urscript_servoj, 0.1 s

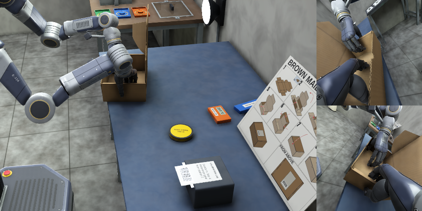R joints 21 45 -38 74 60 -90 -57, 530 -86 861, 0 2 -100, 17 99 2, 20, tips 16 33 123, 21 67 125, 4 69 124, -13 71 121, -28 68 109. L joints 29 41 -50 80 60 -80 -48, 516 77 835, 2 -3 -100, -30 95 -3, 96, tips 15 10 123, 21 -106 124, 4 -106 125, -12 -107 122, -28 -105 102. Torso joints 552. Base. Camera 506 -1357 1638, 11 83 -55, 99 -12 0
servoj([0.3699, 0.7821, -0.6547, 1.2855, 1.0540, -1.5742, -1.0014]) # right
rq_move(202) # right
set_thumb([0.016, 0.033, 0.123]) # right
set_index([0.021, 0.067, 0.125]) # right
set_middle([0.004, 0.069, 0.124]) # right
set_ring([-0.013, 0.071, 0.121]) # right
set_little([-0.028, 0.068, 0.109]) # right
servoj([0.5078, 0.7170, -0.8745, 1.3971, 1.0543, -1.4010, -0.8405]) # left
rq_move(0) # left
set_thumb([0.015, 0.010, 0.123]) # left
set_index([0.021, -0.106, 0.124]) # left
set_middle([0.004, -0.106, 0.125]) # left
set_ring([-0.012, -0.107, 0.122]) # left
set_little([-0.028, -0.105, 0.102]) # left
set_torso([0.552])
set_base([0.000, 0.000, 0.0000])

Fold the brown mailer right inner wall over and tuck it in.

servoj([0.3749, 0.7804, -0.6536, 1.2798, 1.0537, -1.5749, -1.0104]) # right
rq_move(244) # right
set_thumb([0.017, 0.052, 0.116]) # right
set_index([0.021, 0.052, 0.121]) # right
set_middle([0.004, 0.062, 0.122]) # right
set_ring([-0.013, 0.069, 0.121]) # right
set_little([-0.028, 0.066, 0.109]) # right
servoj([0.5029, 0.7177, -0.8786, 1.3861, 1.0489, -1.4012, -0.8379]) # left
rq_move(24) # left
set_thumb([0.016, 0.007, 0.124]) # left
set_index([0.021, -0.107, 0.124]) # left
set_middle([0.003, -0.104, 0.127]) # left
set_little([-0.028, -0.104, 0.102]) # left
set_base([0.000, 0.000, 0.0001])
